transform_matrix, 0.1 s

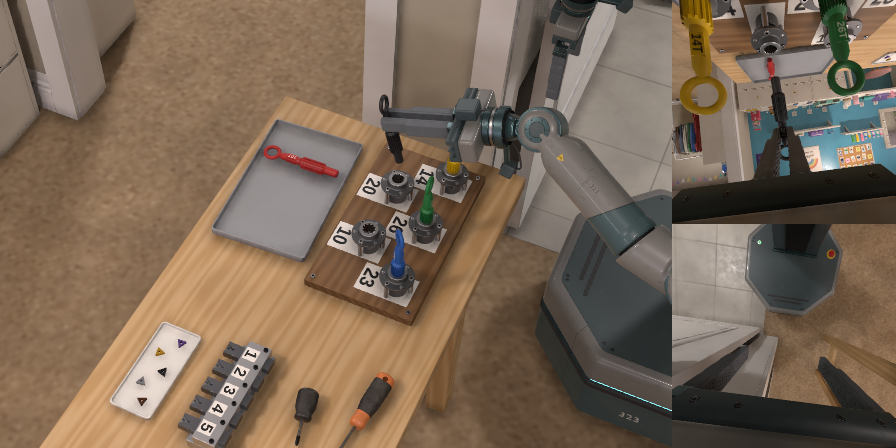R 361 1 781, 0 0 -100, 0 100 0, 128. L 548 460 990, 96 9 -25, -10 100 0, 12. Camera 78 1678 2353, 26 -56 -78, -90 -43 0
right matrix: -1.000 0.000 -0.002 0.361 0.000 1.000 -0.001 0.001 0.002 -0.001 -1.000 0.781; gripper: 0.128
left matrix: -0.252 -0.097 0.963 0.548 -0.024 0.995 0.094 0.460 -0.967 0.000 -0.253 0.990; gripper: 0.012

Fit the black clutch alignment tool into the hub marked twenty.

right matrix: -1.000 0.001 -0.001 0.362 0.001 1.000 -0.001 0.001 0.001 -0.001 -1.000 0.781
left matrix: -0.054 -0.107 0.993 0.529 -0.001 0.994 0.107 0.456 -0.999 0.005 -0.054 0.975; gripper: 0.000
